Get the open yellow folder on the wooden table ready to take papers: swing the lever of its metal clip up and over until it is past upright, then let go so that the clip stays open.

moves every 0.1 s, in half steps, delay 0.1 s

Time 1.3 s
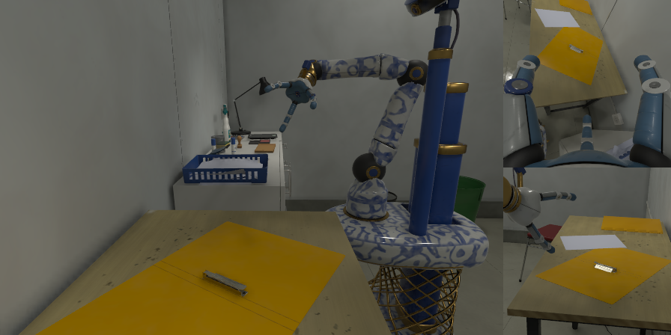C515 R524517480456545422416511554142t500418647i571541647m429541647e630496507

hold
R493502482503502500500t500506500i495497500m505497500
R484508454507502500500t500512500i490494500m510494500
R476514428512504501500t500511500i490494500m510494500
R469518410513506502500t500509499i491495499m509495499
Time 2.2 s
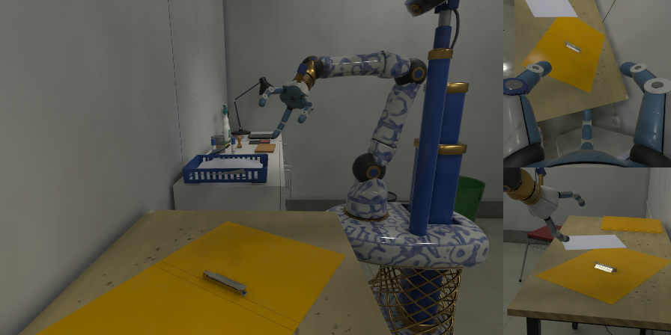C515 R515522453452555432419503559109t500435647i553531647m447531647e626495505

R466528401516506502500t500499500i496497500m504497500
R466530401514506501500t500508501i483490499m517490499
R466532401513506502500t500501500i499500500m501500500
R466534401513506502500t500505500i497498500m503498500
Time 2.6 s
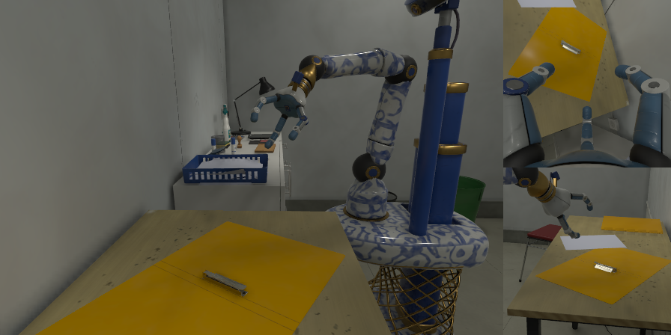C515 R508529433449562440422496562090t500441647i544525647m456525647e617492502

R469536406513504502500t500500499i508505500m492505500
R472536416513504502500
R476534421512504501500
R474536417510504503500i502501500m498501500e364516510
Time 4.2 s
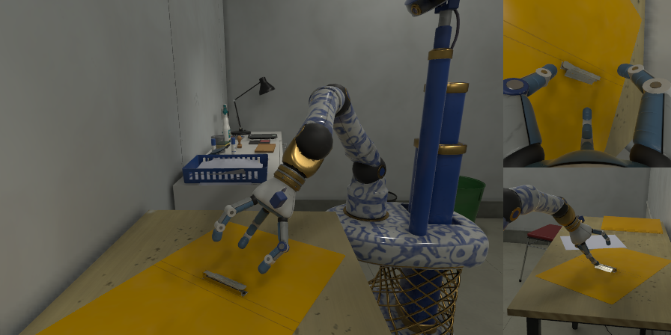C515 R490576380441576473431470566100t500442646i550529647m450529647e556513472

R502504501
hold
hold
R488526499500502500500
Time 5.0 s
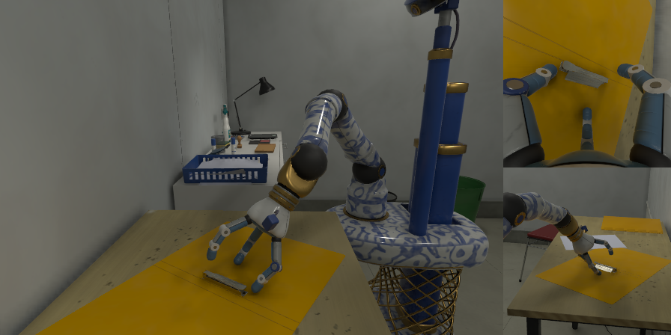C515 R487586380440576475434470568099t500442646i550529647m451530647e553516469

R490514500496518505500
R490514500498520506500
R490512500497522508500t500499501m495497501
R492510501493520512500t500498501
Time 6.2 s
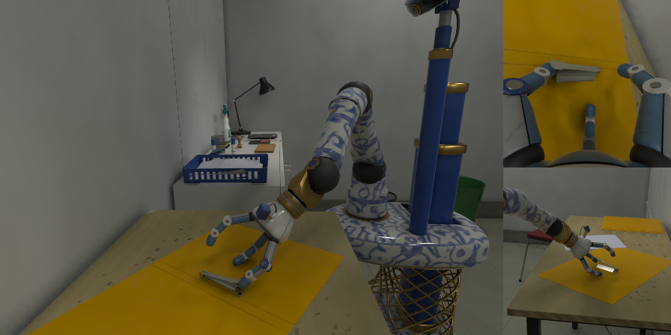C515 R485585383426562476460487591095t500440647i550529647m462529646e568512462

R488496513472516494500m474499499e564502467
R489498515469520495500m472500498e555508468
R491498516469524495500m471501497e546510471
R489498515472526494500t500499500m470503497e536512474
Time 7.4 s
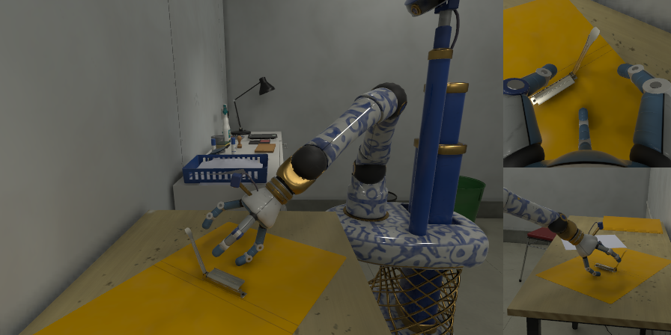C515 R480580391425563480500531595100t500442647i550529647m446523646e586513452

Rm480513496
R500498500m481514496e506502495
R500482500t500498500i502501500m480515495e510500497
R508458503t500492500i506504500m475516493e518490506
R518432506t500487500i511506500m476516492e528482516
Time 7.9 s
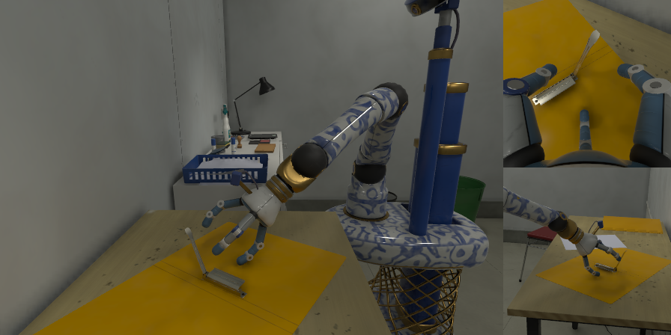C515 R480578391425563480501531595106t500442647i550529647m439529646e587513452

R531410508t500483500i514508500m491509498e541474522
R539404508t500485500i515509499m503503504e543474526
R536418509m510498507e533476526
R527438507t500495500i506503500
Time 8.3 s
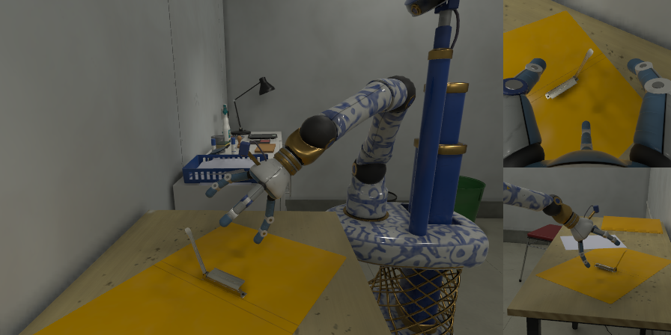C515 R486562392425563480500531595142t500424647i565538647m420544641e594508457

R515464503t500497499
Rt500498500
hold
hold
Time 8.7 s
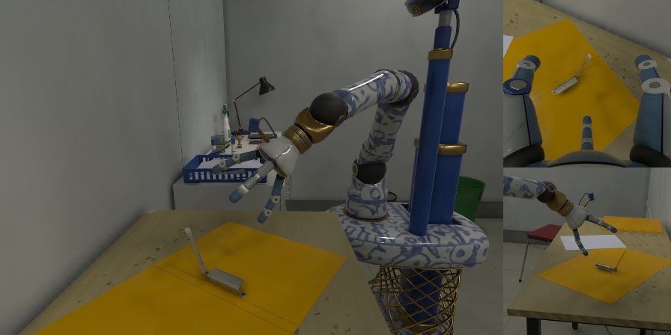C515 R489553393425563480500531595142t500418646i571541647m428542646e597505460

hold
hold
hold
hold
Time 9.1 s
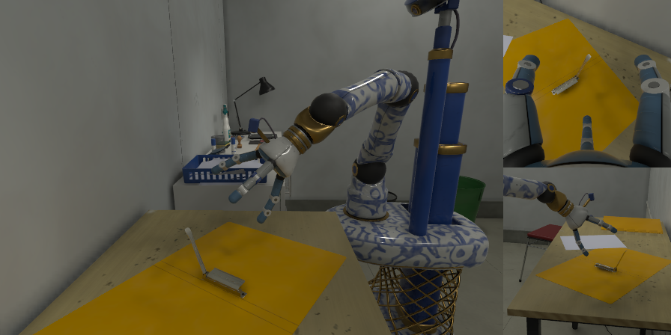C515 R489553393425563480500531595142t500418647i571541647m428541646e597505460

hold
hold
hold
hold
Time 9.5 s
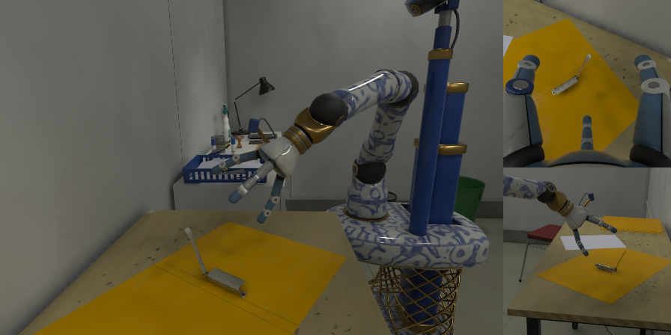C515 R489553393425563480500531595142t500418647i571541647m428541646e597505460

done
